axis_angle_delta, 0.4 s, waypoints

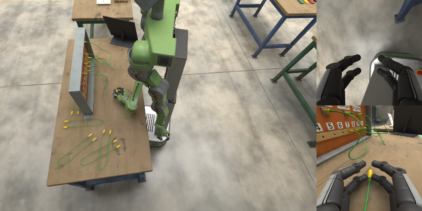R 320 26 878, 65 -70 -31, -73 -68 0, 12, tips 18 -14 145, 18 13 144, -18 13 144, -18 -12 144. L -148 276 571, -27 11 -96, 96 1 -27, 40, tips 18 28 147, 18 -28 147, -18 -28 147, -18 28 147. Base. Camera -27 821 2112, -1 -50 -87, -99 -11 8

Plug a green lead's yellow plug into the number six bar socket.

right position: 0.0 0.0 -1.2; rotation: 0.58 0.80 -0.15 0.6; gripper: 2.2; thumb: 0.0 -0.4 0.2; index: 0.0 0.5 0.2; middle: 0.0 0.7 0.3; ring: 0.0 -0.8 0.3
left position: 0.0 0.0 0.0; rotation: 0.90 0.43 0.04 0.1; gripper: 4.0; thumb: 0.0 0.0 0.0; index: 0.0 0.0 0.0; middle: 0.0 0.0 0.0; ring: 0.0 0.0 0.0
base: 0.0 0.0 0.0
